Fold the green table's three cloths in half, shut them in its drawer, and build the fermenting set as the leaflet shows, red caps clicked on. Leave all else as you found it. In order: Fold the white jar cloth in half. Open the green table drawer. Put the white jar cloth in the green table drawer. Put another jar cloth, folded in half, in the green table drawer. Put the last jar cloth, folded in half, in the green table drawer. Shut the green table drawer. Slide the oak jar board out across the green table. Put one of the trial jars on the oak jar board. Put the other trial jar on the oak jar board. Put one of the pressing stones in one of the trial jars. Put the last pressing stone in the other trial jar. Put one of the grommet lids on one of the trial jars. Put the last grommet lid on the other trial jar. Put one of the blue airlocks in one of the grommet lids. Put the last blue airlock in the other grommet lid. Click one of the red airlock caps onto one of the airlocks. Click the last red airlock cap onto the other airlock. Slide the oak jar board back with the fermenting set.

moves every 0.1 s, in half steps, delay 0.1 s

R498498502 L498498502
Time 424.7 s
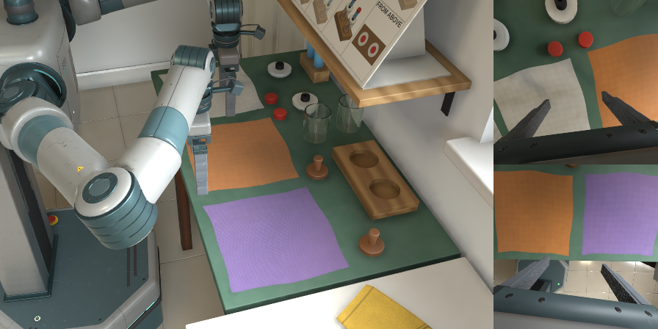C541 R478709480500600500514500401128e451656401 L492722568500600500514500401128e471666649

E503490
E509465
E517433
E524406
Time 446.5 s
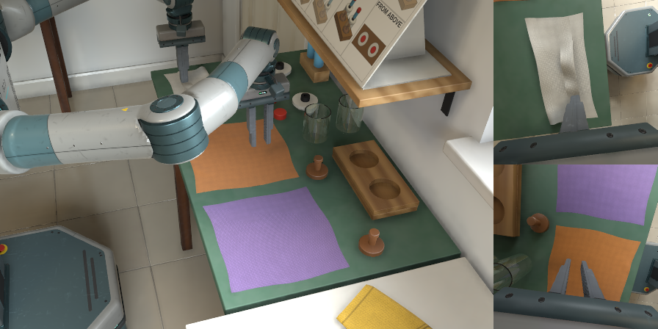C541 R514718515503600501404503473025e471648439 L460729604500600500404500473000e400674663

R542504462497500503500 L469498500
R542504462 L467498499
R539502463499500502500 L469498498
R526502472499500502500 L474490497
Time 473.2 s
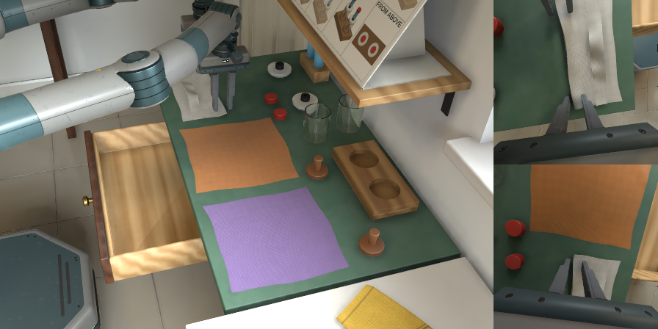C541 R489729568497600499404497474028e449658494 L475729616497600499404497474029e397676644

R497512497500500500497 L499510498502500501497
R497508497 L497506497
R495504496500500500495
R495504496 L497504497500500500496
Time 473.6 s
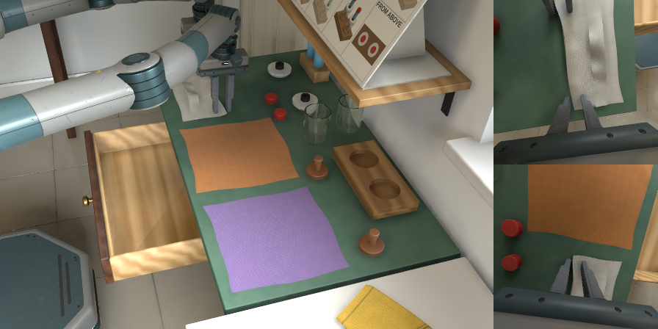C541 R488731568497600499404497474022e449659493 L475731616497600500404497474026e397677644

R495504496500500500493 L495504496500500500492
R493504496 L495504496
R493504496500500500496 L492504498500500500492
hold
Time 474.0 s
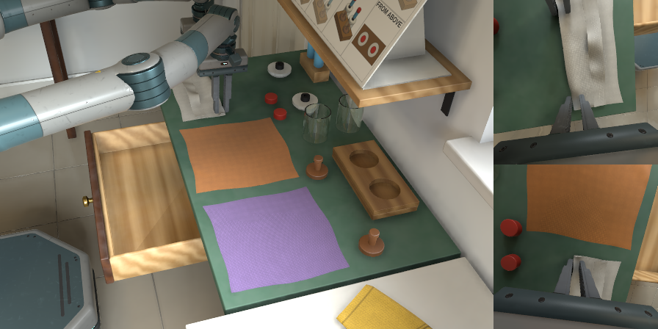C541 R488731567497600499404497474013e449659493 L474730616497600500404497474014e397677644

R493504496500500500494 L491504495500500500493
R489504495500500500494 L487504494500500500493
R487504494 L483504493499500502495
R485504494 L485504496499500502495
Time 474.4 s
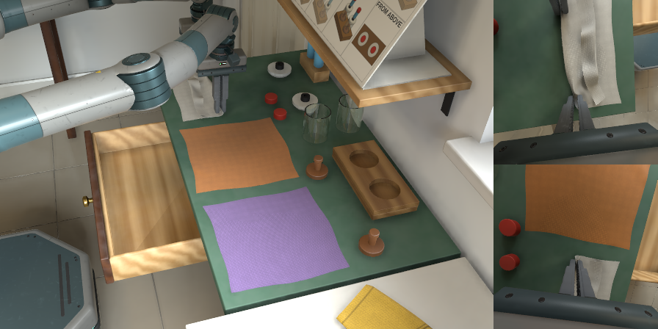C541 R487731567497600499404497474006e450658492 L474730616497600500404497474010e397677645

L486504496499500502495
hold
hold
hold
R495500496 L494500498
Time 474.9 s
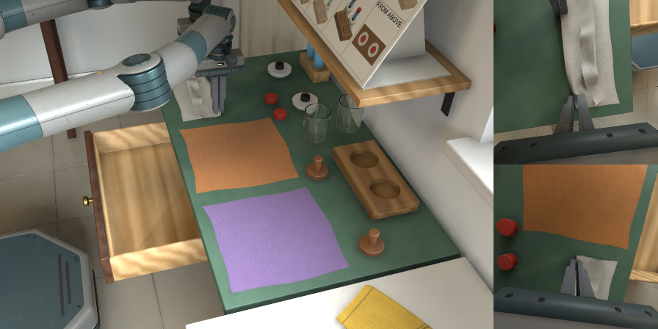C541 R486731567498600499404497474004e450658491 L472730615497600499404497474010e396677645

R495494496 L494496498
R495490496 L494490498
R497486497 L494488498
R497482497 L495486496
R497482497502500501495 L495486496
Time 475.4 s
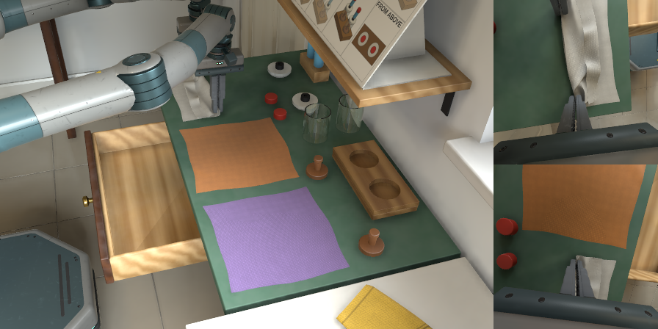C541 R485730567497600499404497474004e450657491 L472729615497600499404497474004e396677646

R495478496 L493480496
R491474495 L493474496
R489470495e500494500 L490468497e499478502
R487468494e498486499 L488468497e499472502
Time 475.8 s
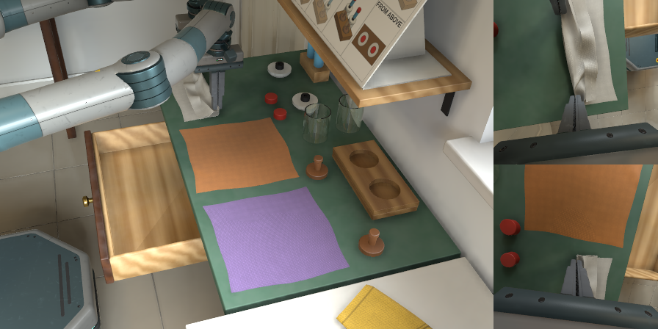C541 R485726567497600500404497474002e450655490 L471726615497600499404496474002e395675646

R488468492e499490502 L488468497e497468503
R488468492e498482501 L489468495e499468504
R488470492 L489468495
R489470495 L491468495
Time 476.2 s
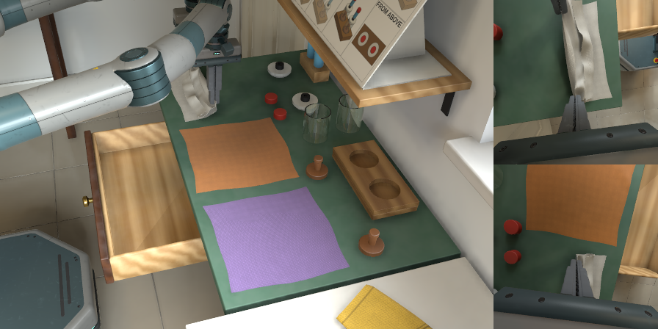C541 R483721566497600499404497474002e450652488 L469722615497600499404497474002e394670647

R491478495 L492478498
L494486498
hold
L499496498
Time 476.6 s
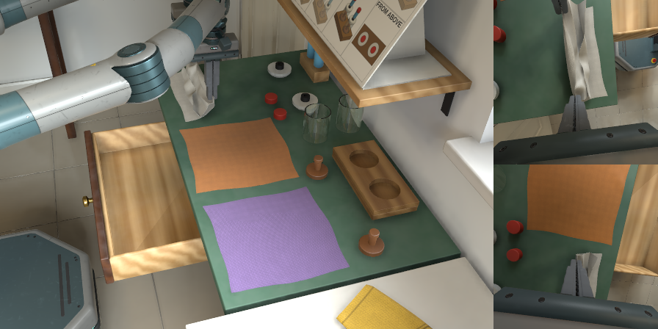C541 R482718566497600500404497474002e450650488 L469719615496600499404496474002e394668647

hold
hold
hold
R493482496 L493482496e501484498
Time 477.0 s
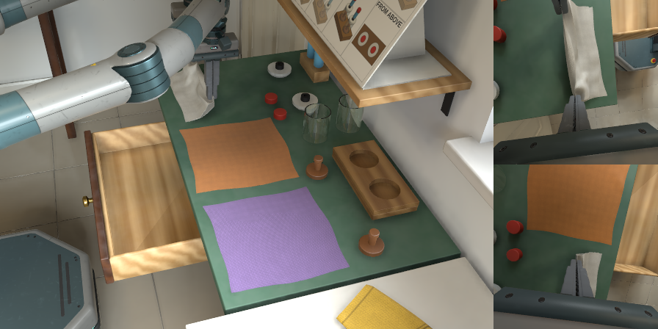C541 R482718566497600500404497474002e450650488 L469718615496600499404496474002e394668647

R487468494 L487466494e496462501
R481454493 L481454493
R477450492 L479450494
R479448492 L479448494e491464504
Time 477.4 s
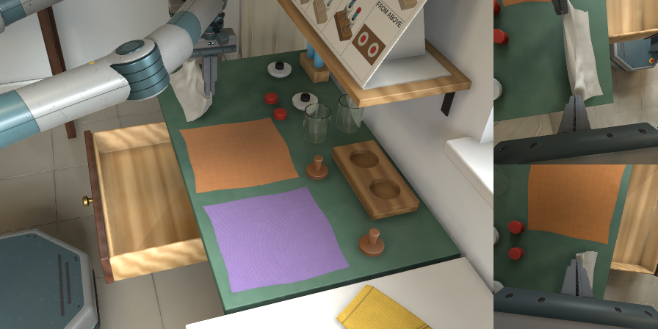C541 R480713565497600500404497474002e449647486 L466713614497600499404497474002e393663648

R479448492 L479448494e491454502
R479448492 L479448492e492452500
R479448492 L479448492e492460500
R480448490 L479448492e490458499
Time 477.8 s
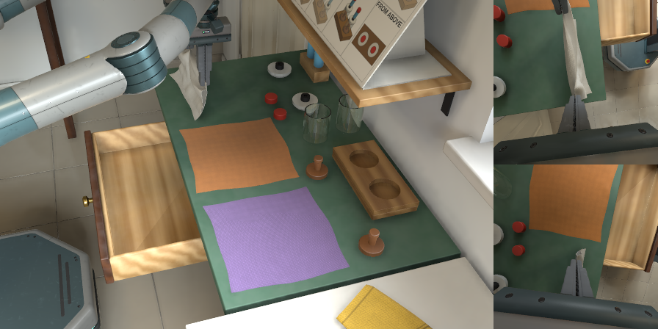C541 R477706565497600500404497474002e449643485 L464706613497600499404497474002e391657649

R479450492 L479448492e490454497
R479448492 L479448492e490458497
R479452492 L479450492e490464497
R485464494 L483464493e497480497
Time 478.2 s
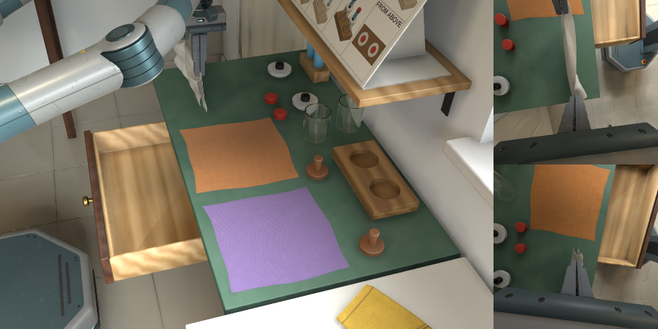C541 R474698564497600500404497474002e447638484 L461698612497600499404497474002e389650649

hold
hold
hold
hold
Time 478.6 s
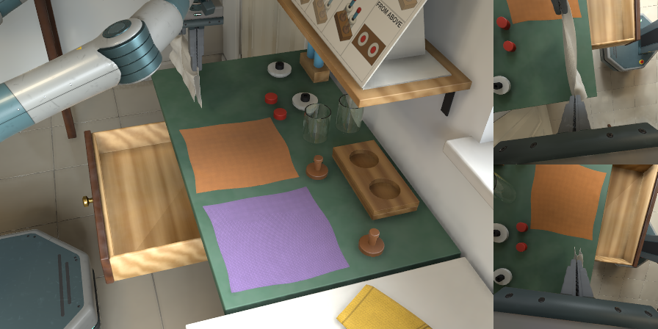C541 R473695563497600499404497474002e447636484 L459695612496600499404496474002e388647649

L499496498
hold
L498496499
L498496499
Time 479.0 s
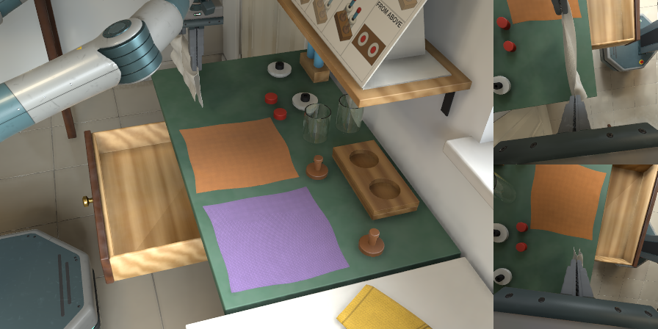C541 R473695563497600499404497474002e447636484 L459695612496600499404496474002e388647649

hold
hold
hold
hold
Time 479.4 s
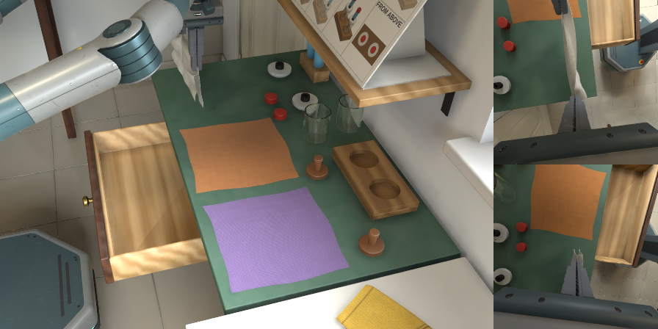C541 R473695563497600499404497474002e447636484 L459694612496600499404496474002e388647649

hold
hold
hold
hold
R485498473 L486496475e499484496
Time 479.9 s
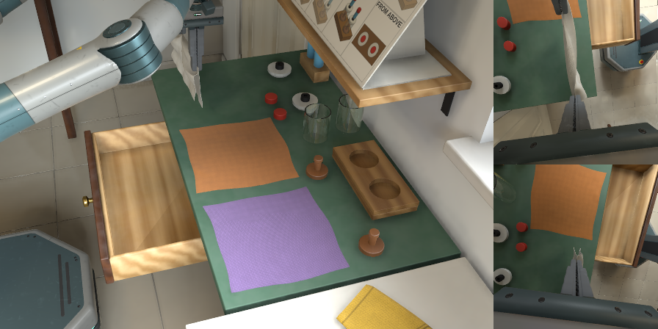C541 R473695563497600499404497474002e447636484 L459694612496600499404496474002e388647649

R474498449499500502500 L474496451e498474493
R463496430 L463496432499500502500e501474490
R461496423 L458498424
R458496424499500504500 L458498424
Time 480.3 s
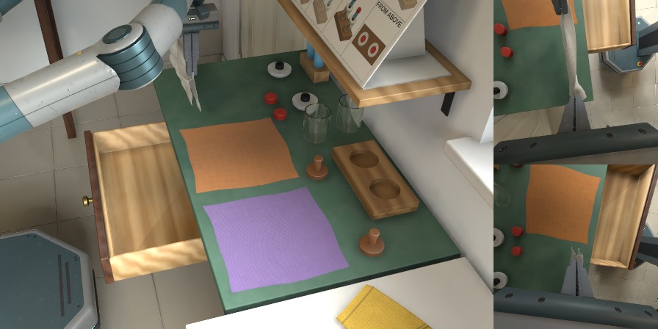C541 R469695556497600499404497474002e448635476 L456694605496600499404496474002e387644649

R458498424 L458500426
R458498424 L458498424499500502500
R459498422497500503500 L458498424499500504500
R459498422 L459498422
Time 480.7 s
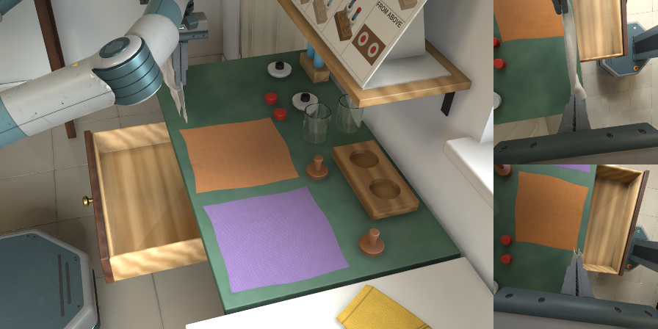C541 R463695545496600499404496474002e449634463 L449694594496600499404496474002e388642648

R459498422 L458498424
R458498424499500504500 L458498424499500504500
R459500422 L458498424e519488474
R459504422499500504500 L459504422e522488471
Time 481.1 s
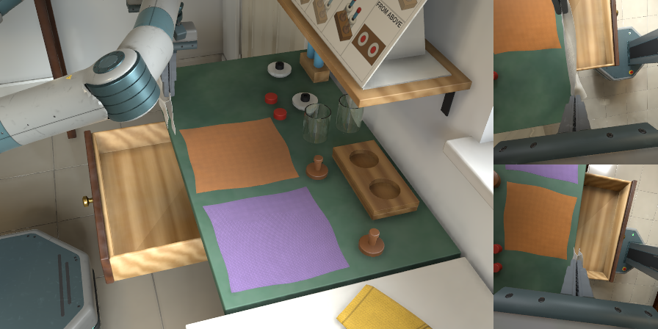C541 R456695531494600499404494474002e449634448 L443694580494600499404494474002e391640644

R461510421499500504500 L461510423499500504500e525492469
R462512419 L461514421
R464516420496500505500 L463516422499500504500
R464516420 L464516420499500504500
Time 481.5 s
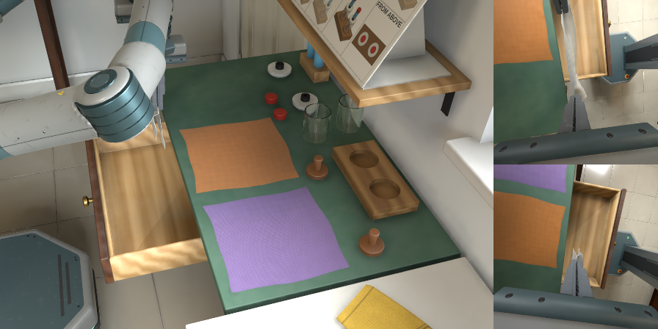C541 R451696520493600499404493474002e448634438 L437696569493600498404492474002e394639640

R463516422496500505500e485512427 L463516422499500504500
R463516422 L463516422497500503500
R464516420499500504500 L463516422497500503500
R463516422499500504500 L463516422499500504500
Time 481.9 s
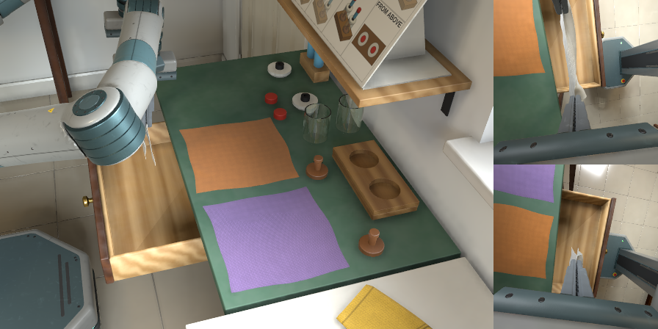C541 R445700506491600498404490474002e445637423 L431699555491600498404490474002e400639632

R463516422499500504500 L463516422499500504500e533496449
R463516422498500506500 L463516422499500504500e531496448
R463516422 L461516423499500504500e531498446
R463516422 L461516423499500504500e536514445
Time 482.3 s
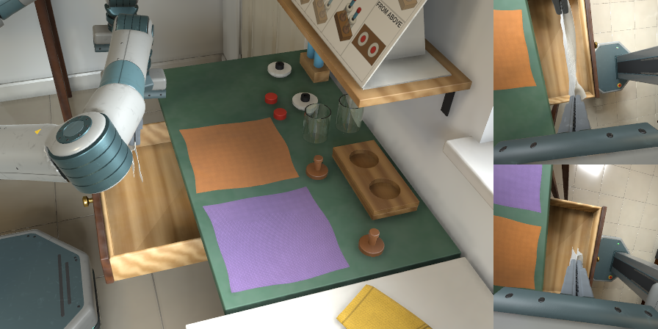C541 R440702495489599498404488474002e442639414 L427702544489599497404489473002e404638626

R463518424497500503500 L462518425497500503500
R465524439497500503500 L465526439497500503500
R466532456496500505500 L468534456499500504500
R469540469 L469540471499500504500
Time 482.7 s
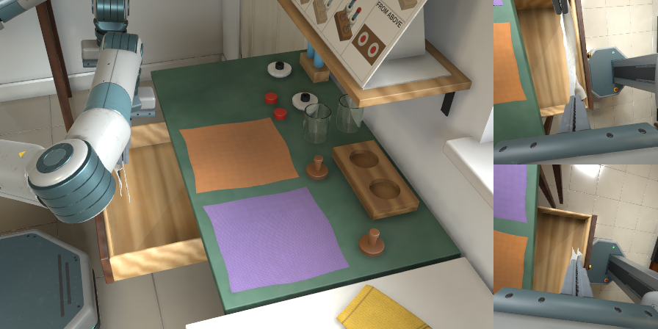C541 R435706483487599497404487474002e437643402 L421705532487599497404487474002e409640618

R469542475 L471544478499500504500
R471544478499500504500 L469544477497500503500
R469544477e491524479 L469544477
R469544477499500504500e491522479 L471544478499500504500
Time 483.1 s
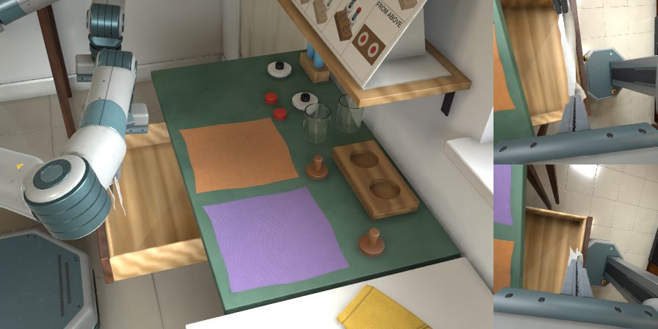C541 R430713479485599496405484474002e435647398 L417712528485599496405484474002e412644614

R471542478 L470544479
R479538486 L479540486
R486534492 L486534492
R493530496 L490530497
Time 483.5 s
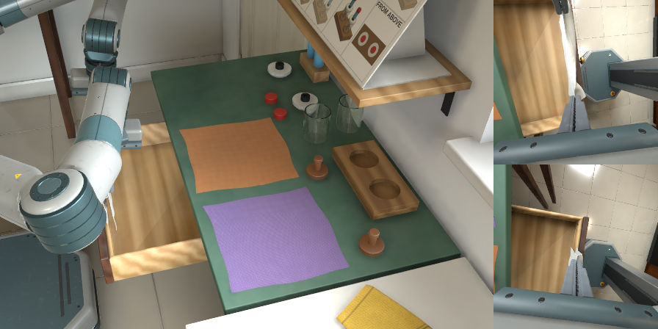C541 R426720476484599496405483474002e434652394 L413720525483599496405483474002e414649611

R494528498 L494528500
R496528501 L496528501
R498526501 L498526501
R503522503 L503522503
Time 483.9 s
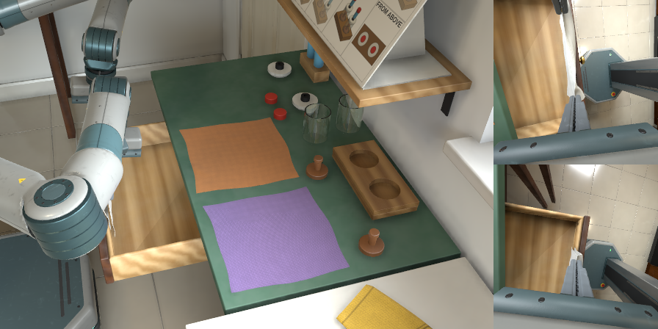C541 R426725475484599496405483474002e434654394 L412724524483599496405483474002e415651611

R511516505 L513516506
R519512505 L519512507
R521510506 L521510508
R523508506 L521510508
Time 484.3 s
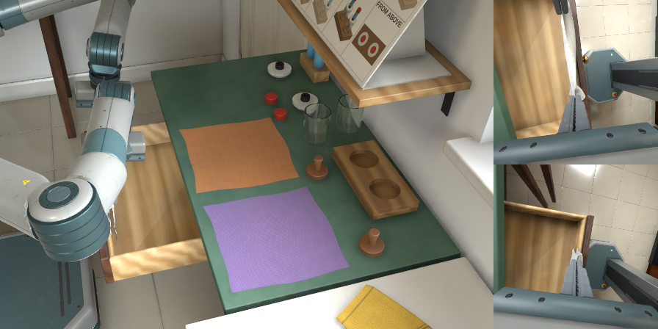C541 R428728476483599496405483474002e435656395 L415727525483598496405483474002e415654612

R521508508 L521510508
R523508508 L523510508
R523510508 L523510508
R525514507e508504510 L526514509
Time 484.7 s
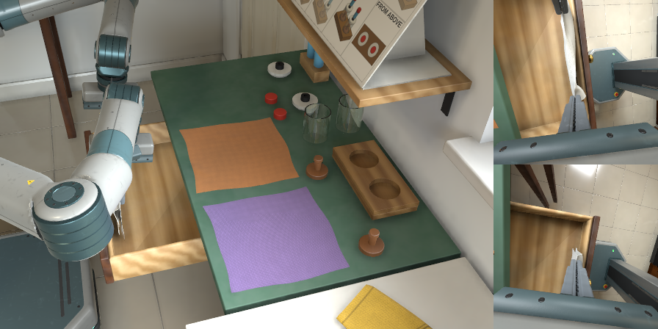C541 R432729477483599496405483474002e436657396 L418729526483598496405483474002e415655612

R529518508e508506508 L528520510
R530522510501500498500e509508511 L530524510501500498500
R532524511 L530524510
R532526511 L532524511501500496500
